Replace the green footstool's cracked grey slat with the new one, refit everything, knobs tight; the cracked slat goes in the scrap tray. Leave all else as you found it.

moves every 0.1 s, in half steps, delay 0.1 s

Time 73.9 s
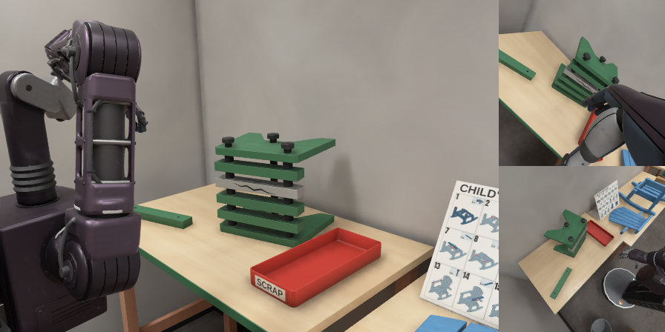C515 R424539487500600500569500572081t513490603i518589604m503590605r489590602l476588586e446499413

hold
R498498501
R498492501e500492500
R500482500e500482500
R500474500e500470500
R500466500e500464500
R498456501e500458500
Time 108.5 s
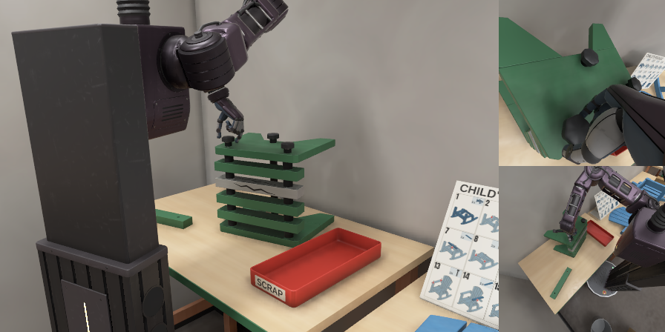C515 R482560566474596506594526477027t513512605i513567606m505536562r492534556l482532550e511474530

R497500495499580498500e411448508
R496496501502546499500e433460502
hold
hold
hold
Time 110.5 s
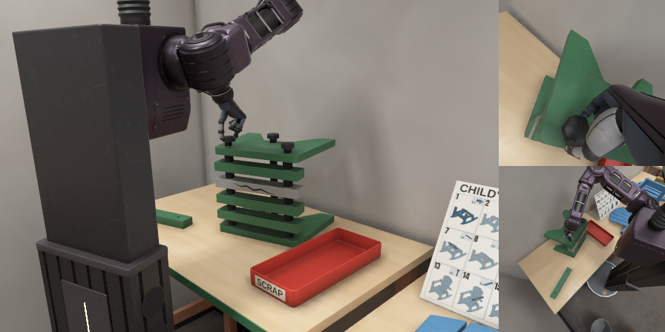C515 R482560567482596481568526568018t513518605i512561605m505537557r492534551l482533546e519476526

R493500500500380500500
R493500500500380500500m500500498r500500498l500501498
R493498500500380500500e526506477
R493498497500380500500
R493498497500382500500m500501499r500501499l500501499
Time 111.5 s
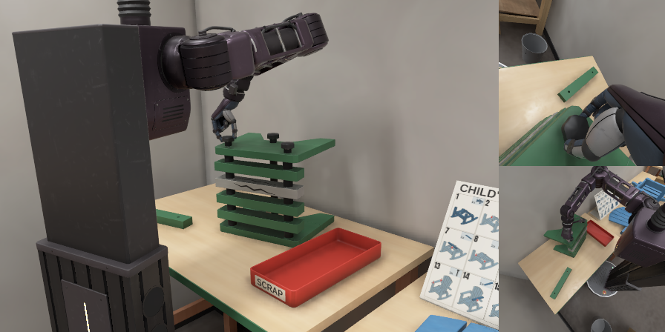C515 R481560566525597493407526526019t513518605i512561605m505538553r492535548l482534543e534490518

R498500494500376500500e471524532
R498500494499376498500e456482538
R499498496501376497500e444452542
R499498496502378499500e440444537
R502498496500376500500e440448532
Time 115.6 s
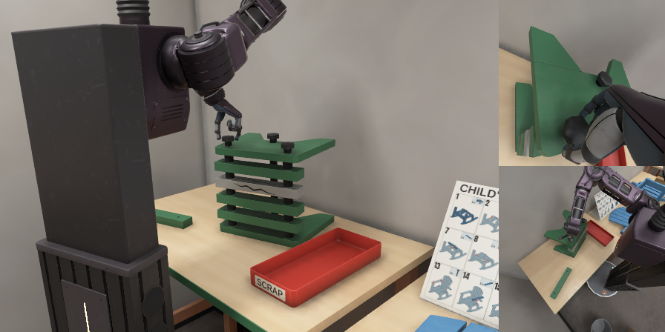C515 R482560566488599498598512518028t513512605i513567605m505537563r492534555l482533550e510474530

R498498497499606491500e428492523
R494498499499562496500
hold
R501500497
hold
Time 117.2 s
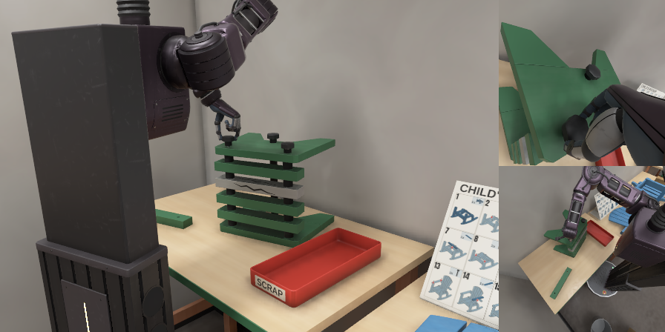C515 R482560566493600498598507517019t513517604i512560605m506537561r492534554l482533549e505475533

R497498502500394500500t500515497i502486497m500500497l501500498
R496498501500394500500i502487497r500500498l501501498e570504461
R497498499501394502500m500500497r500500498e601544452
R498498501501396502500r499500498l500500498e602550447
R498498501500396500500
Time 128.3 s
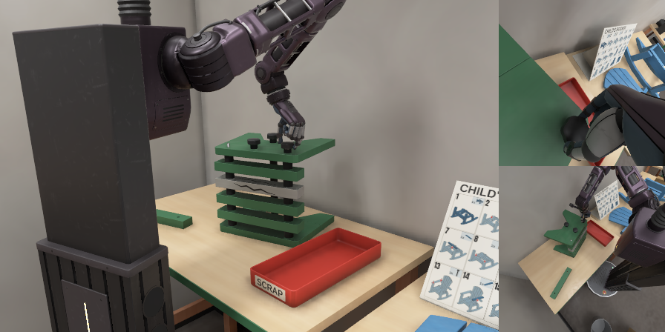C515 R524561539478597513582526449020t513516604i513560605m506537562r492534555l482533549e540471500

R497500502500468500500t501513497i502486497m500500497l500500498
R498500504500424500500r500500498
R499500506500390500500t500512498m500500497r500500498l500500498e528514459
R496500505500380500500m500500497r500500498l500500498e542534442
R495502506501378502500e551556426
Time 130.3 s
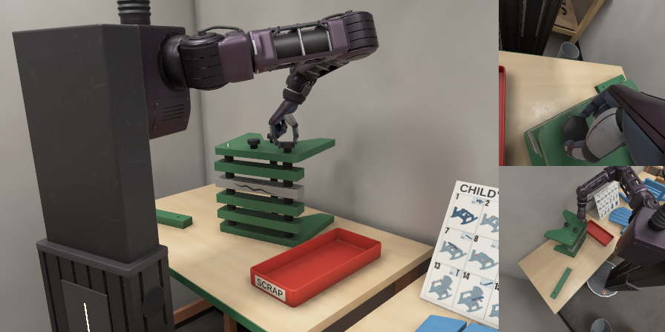C515 R523561540525597500403525500020t513517604i513560605m506538553r492535547l482535543e553493483

R501500494501374497500e473454560
R502500496501374497500e468444556
R503500498502376499500e468452549
R504500499500378500500e470456541
R503500501500402500500
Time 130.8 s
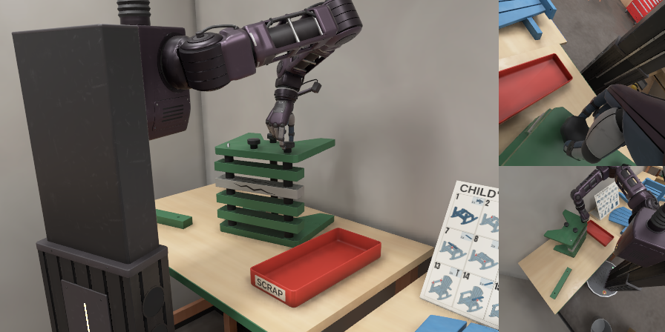C515 R523561539512597523454526415020t513516604i513559605m506538553r492535547l482535543e547484496

R501500502499448498500
R498500501
R498500501502498499500
hold
hold
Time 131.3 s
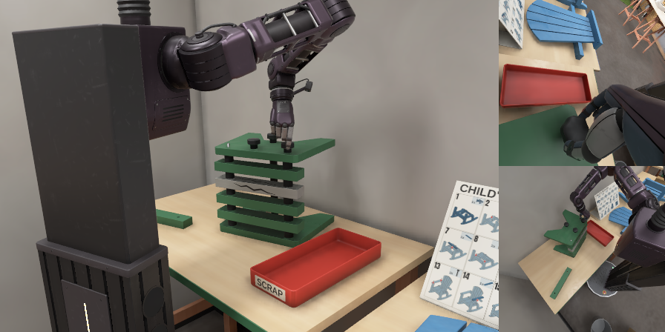C515 R524560539501597525496525403020t513516604i513559605m506538553r492535547l482535543e544480499

R498500501500504500500t500510498i501490498r500501500
R498500501500514500500t500503500i500497500r500501500e498496501
R497500502500554500500t500499500i500501500r500499500
R494500502502596499500t500497500i500503500r500499500e509504484
R492502503500618500500t501495500i500504500
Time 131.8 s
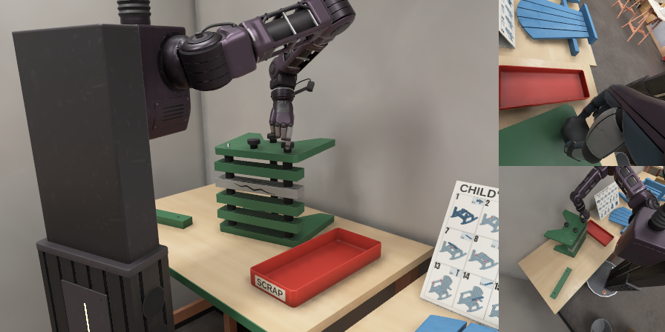C515 R524560539505597525481526405021t512516604i513561606m506538553r492536547l482535543e545480498

R493500505500624500500
R493500505500624500500e528530449
R495498503500624500500t501500500e533546438
R497500502500626500500t500501500i500501500m500499502r500500502l500500501e529542436
R498498504500624500500m500500505r500498503l501497503e521528439
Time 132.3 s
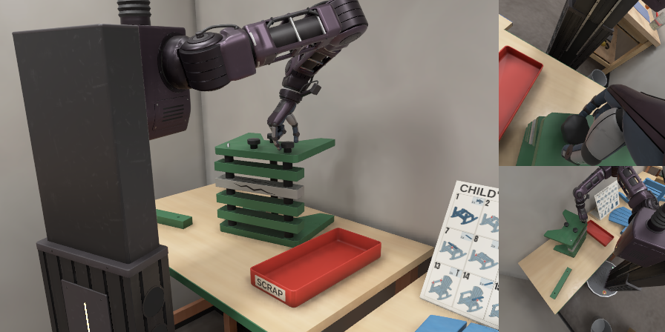C515 R523561540525597508408526471028t513511604i513565606m506538553r492535547l482535543e550486488

R496498505500624500500m500500505r500499505l500499503
R498500504500624500500i500501500m500500505l500499502e513514445
R501500504500622500500m500499504r500500503l500500501
R502500503500622500500m500499503r500500503l500500501
R501498502500622500500m500500502r500500502l500500501e503502476
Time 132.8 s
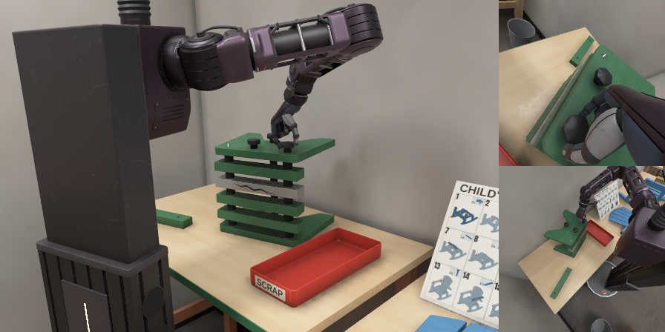C515 R524561540519596482431526568027t513512604i513567606m506537560r492534553l482534546e554490476

R501498502500624500500l500500501
R503500501500624500500m500500501r500500501l500500501
R503498501502624499500l501499503
R501498502502626499500e498496528
R502500499502626499500e492486545
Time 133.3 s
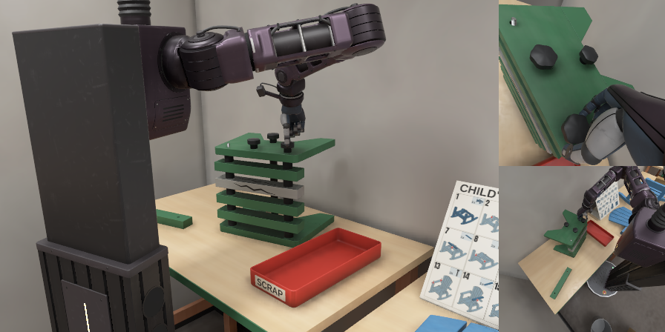C515 R524561540493596474526527593027t513512604i513567606m506537562r492534555l482533548e554490474

R502500499500626500500e486472556
R501500497500624500500e473450567
R498500497500626500500e462434575
R498498494499624498500e457438571
R498498494499626498500e458450563
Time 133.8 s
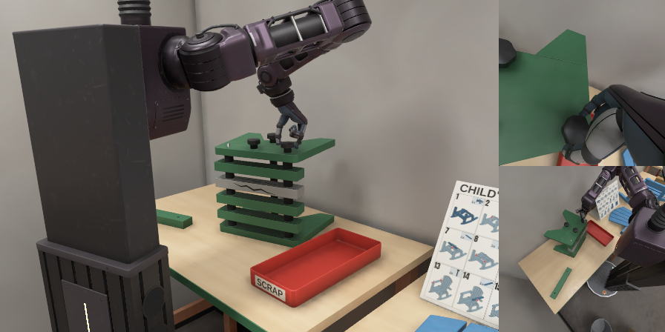C515 R524561540474596495594527519027t513512604i513567606m506537562r492534555l482533550e549481489

R497498495500620500500e460460552
R496498498500580500500
R497498499500534500500e487488514
hold
hold
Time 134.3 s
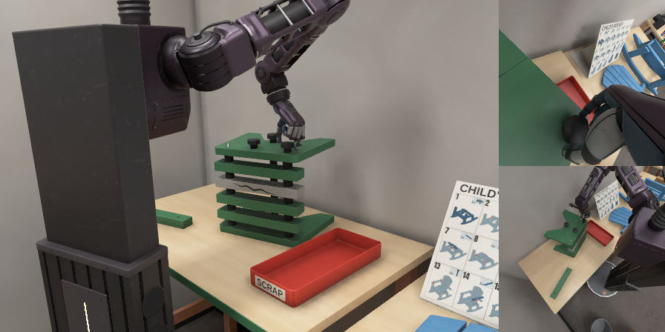C515 R524561540478597514579526445027t513512604i513567606m506537562r492534555l482533550e541473499

hold
Rt500505500i500495500
R497500499499496498500
R497500499499492498500t500505500i500494500
R497500499500484500500t500504500i500494500
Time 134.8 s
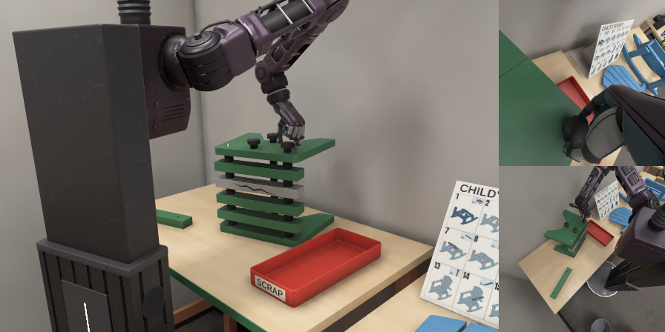C515 R524561540478597514580526446022t513515604i513563606m506537562r492534555l482533550e541472500

R498500501501446502500t500503500i500496499
R498500504500404500500t500508499i501491498m500500498r500500498l500501499e511494473
R496500505502382499500t500513497i502486496m500500497l500500498e522508458
R496498505502376499500i502487497r500500497e537530441
R495498503501376502500t499514497i502486497m500500497l501500498e546556426
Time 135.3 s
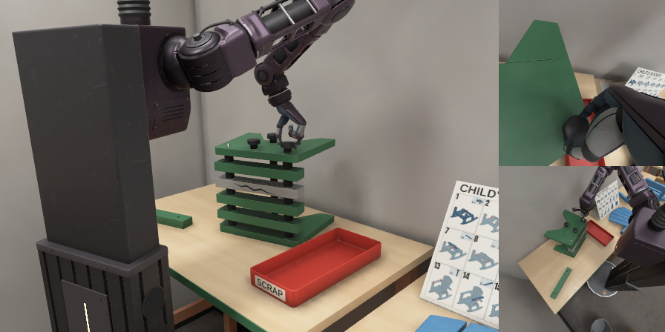C515 R524561540474597497596526509019t514517604i513561605m506537560r492534554l482533548e543473495

R493498505500378500500r500500498l501500498e546568422
R493498505500376500500m500500497r500500498e539574422
R492498503500376500500r500500498l500500498e529562429
R493498500500376500500e516540445
R493500500500376500500m500500498r500500498l500500498
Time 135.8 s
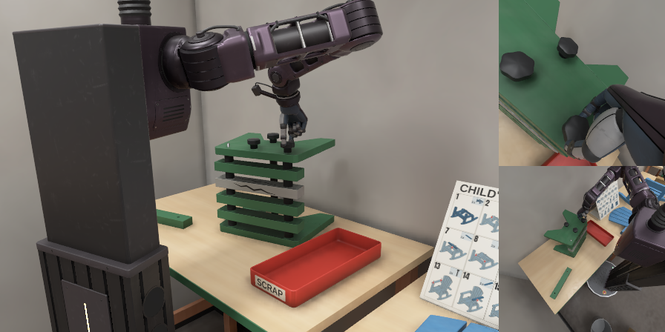C515 R524561540490596476538526589019t513517604i513561605m506537556r492533550l483533546e553488477

R493500500500376500500
R493498497500376500500
R493498497500374500500m500501498r499501499l500501499
R493500497500374500500
R495498496500374500500
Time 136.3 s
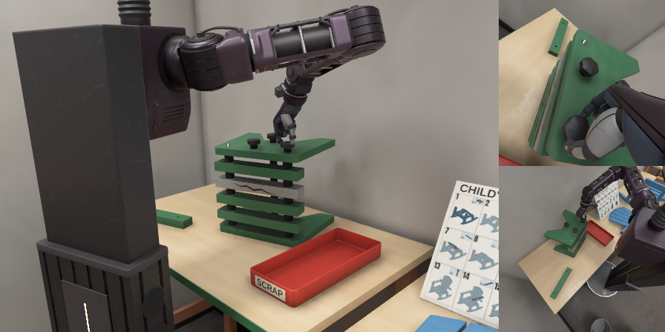C515 R524561540517597480439526575019t513518604i513561605m506537553r492534548l482533544e554491474

R495498496500374500500
R495500496500374500500r500501499l500501499e493506546
R497498495500374500500e490494548
R497498495499374498500e484480555
R499498496499374498500e476458560
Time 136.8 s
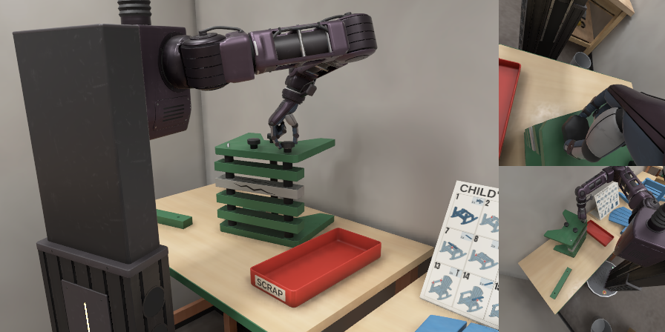C515 R523561540525597506405525480019t513517604i513561605m506538553r492535547l482535543e553494483

R499498496501376497500e471444559
R501498497501374497500e467444554
R502498496501374497500e469452543
R503498498499382498500e474460533
R502498499499422498500
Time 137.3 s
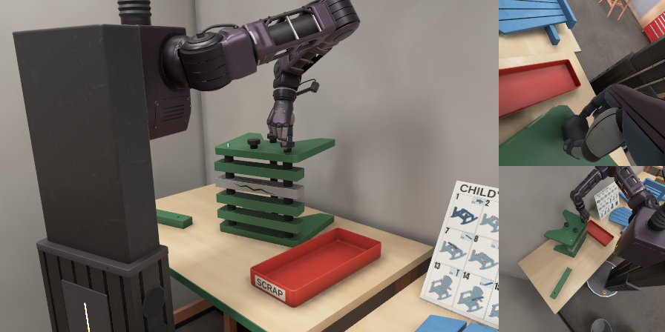C515 R524561539507597525473526407020t514517604i513560605m506538553r492535547l482535543e546483497

hold
hold
hold
R497498499502502499500t500507499i501493499
R497498499502514499500t501500500i501500500
R496500501502556499500t500498500i500502500e503498491
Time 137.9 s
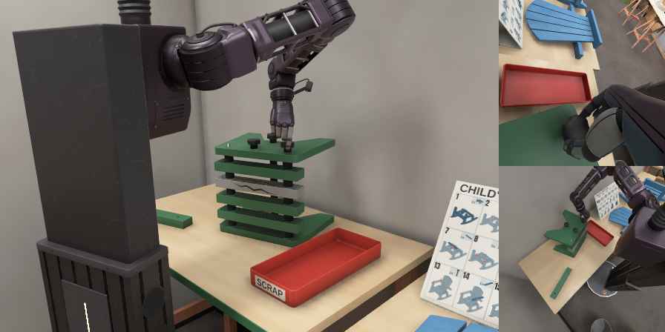C515 R524560539501597525495525403020t514517604i513561605m506538553r492535547l482535543e544480499

R494500502500598500500t500496500i500504500
R494498502500622500500t500496500i499504500e512500475
R494498502500626500500i500503500e521514461
R495500503500628500500e530532448
R495500503500626500500m500500501r500500501l500500501e535552434
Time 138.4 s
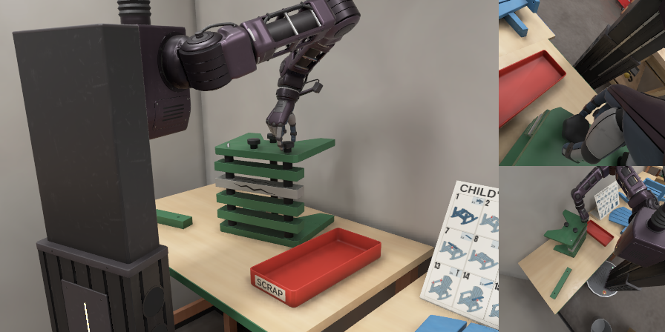C515 R524560540520597517427526437027t514513605i513566606m506538553r492535547l482535543e547481494

R496498505500628500500m500499505r500499503l500499502
R498498504500628500500t499500500i499500500l501498503e522530436
R498498504500628500500m500500505r500499506l500499504
R498500504500628500500m500500505e511510449
R499498503500626500500l500500502
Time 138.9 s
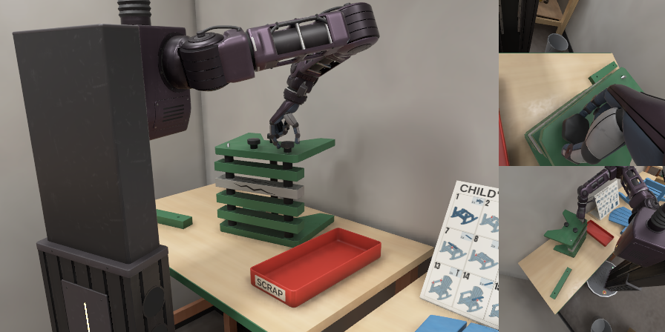C515 R524561540524597490411526537027t513512605i513566606m506537558r492534551l482533546e553489479

R499500503500622500500r500500502l500500501e506510467
R501500502500624500500m499500501l500500501e506524474
R503500501500628500500l500500501
R503498501500628500500m500500501l501500501
R503498501502628499500
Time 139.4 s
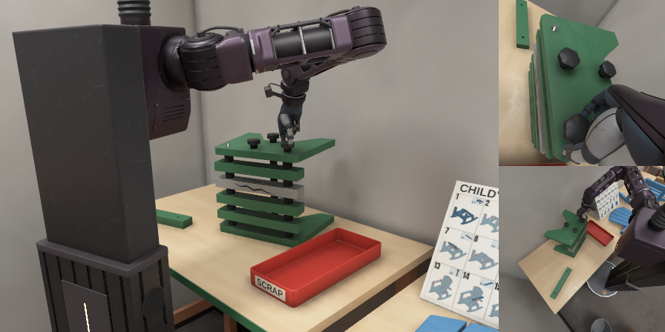C515 R524561540502596473492527596027t513512605i512566606m505537562r492534555l482533548e555492472

R503500501502628499500l500500501e495492538
R502500499500628500500e486466556
R501500497500628500500e478446566
R501498497500630500500e463428577
R499498496500628500500e454428578
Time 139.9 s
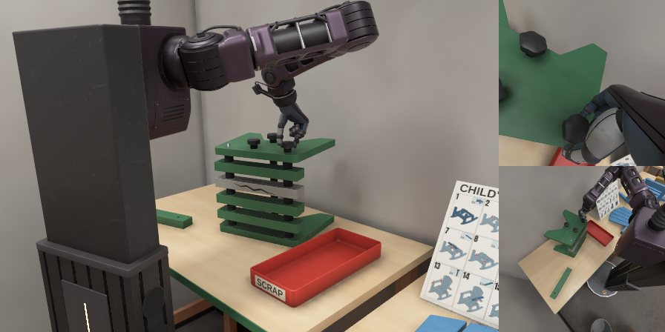C515 R524561540477596486583527549027t513512605i512566606m505537562r492534555l482533550e552487483

R499498496499628498500e456442570
R497498495499628498500e462462558
R497498495499622498500e464470547
R498498497500582500500e475476527
R497498499500536500500
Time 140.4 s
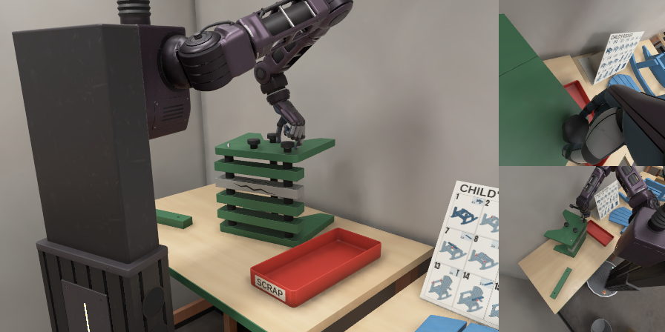C515 R524561539478597514581526448027t513512605i512566606m505537562r492534555l482533550e542474499

hold
hold
hold
R496500501500498500500t500505500i500495500
R494500499500496500500
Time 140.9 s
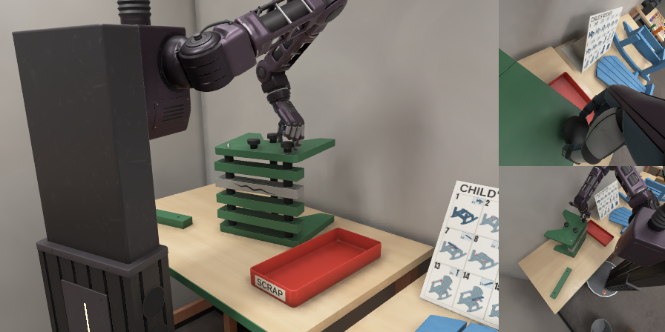C515 R524560540480597517572526436027t513512605i512566606m505537562r492534555l482533550e540472501

R496500498500492500500t500505500i500494500
R497500499502482499500t500504500i500497500
R498500501502444499500t500501500
R498498504500404500500t500506499i501493499m500500499r500500499l501500500e508492477
R499498506500380500500t500511498i502487497m500500497r500500498l501500498
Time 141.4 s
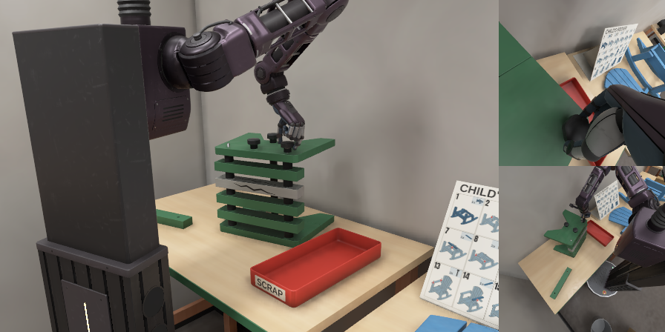C515 R524561540476597511587526458021t513516605i512562606m506537562r492534555l482533550e541472500

R497498507500374500500t500513497i502485496r500500497e532522448
R496498505500372500500m500500497e549548427
R495498506500374500500t500513497i502484496m500500497r500500498l500500498e550566421
R493498505502374499500r500500498e547580414
R492498503502374499500t500514497m500500497r500500498l500500498e534570423
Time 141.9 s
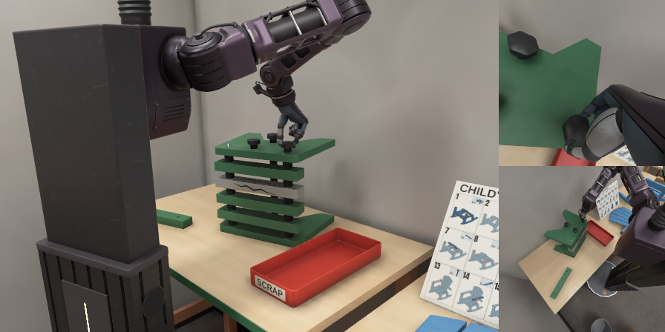C515 R524561540479596484577527558019t513518604i512561605m506537558r492533552l482533547e549479486

R492498503500372500500e522552436
R491498501500374500500m500500498r500500498l500501498e511528456
R493498500500374500500m500500498r500500498
R492496498500376500500
R492498498500374500500m500501498r500501499l500501498
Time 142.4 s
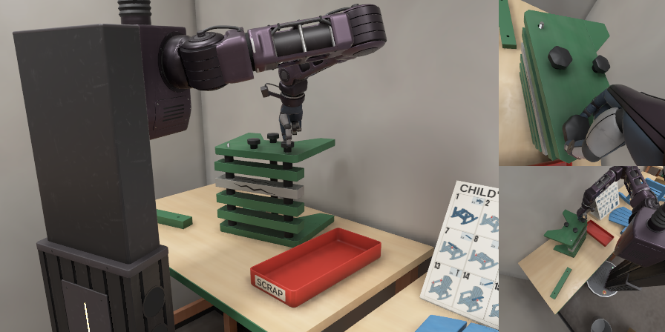C515 R524561540505596474483526595019t513518604i512561605m506537554r492533549l482534544e554491473

R493498497500374500500
R493496497500372500500
R494498495500372500500r500501499e496510537
R494498495501370502500e494506543
R495498493500370500500e489498551
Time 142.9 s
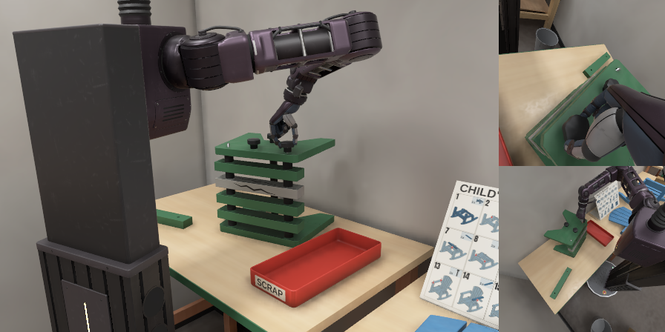C515 R523561540525597492408526529019t513517604i512561605m506538553r492535548l482535543e554493478

R497498495500370500500e486490554
R498498494500372500500r499501499e480468555
R499496496500372500500e472450558
R499496496501372497500e467442557
R502498496501372497500e467446547
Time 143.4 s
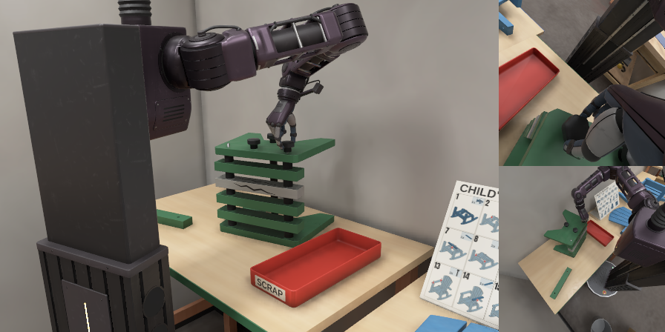C515 R523561540517597519434525430019t514517605i512560605m506538553r491536547l482535543e550488492

R503498498501376497500e473460535
R502496499499416498500
Rt497515497
R497498499502492499500
R497498499502498499500
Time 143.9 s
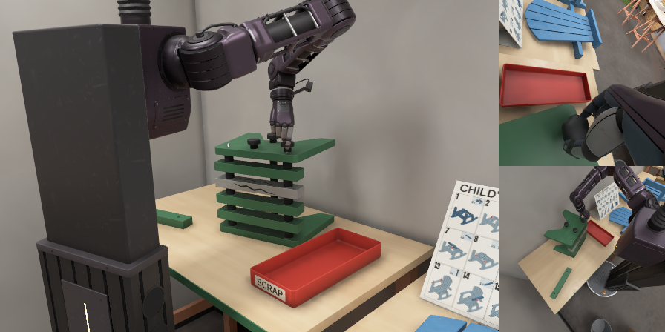C515 R524560539501597525495525403019t513517605i512560605m506538553r491536547l482535543e545481499

hold
hold
R497498499502504499500t499508499i501492499
R497498499502516499500t500501500i500499500
R494498499500556500500t500498500i500502500e503500493
